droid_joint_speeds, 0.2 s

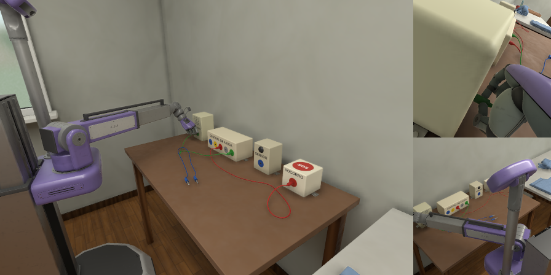R joints -36 87 258 -41 -91 124, 738 336 35, 31 4 -95, 15 -99 1, 0, tips 16 38 103, 19 60 103, 7 33 70, -8 29 64, -17 31 57. Torso joints 543. Base. Camera 229 -1045 549, 37 86 -34, 91 -41 -5

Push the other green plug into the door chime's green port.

[-0.01, 0.00, -0.029, 0.00, -0.01, 0.01, 0.99, 0.000, 0.000, 0.000, 0.000, 0.000, 0.000, 0.000, 0.000, 0.000, 0.000, 0.000, 0.000, 0.000, 0.000, 0.000, 0.000, 0.000, 0.000, 0.00]
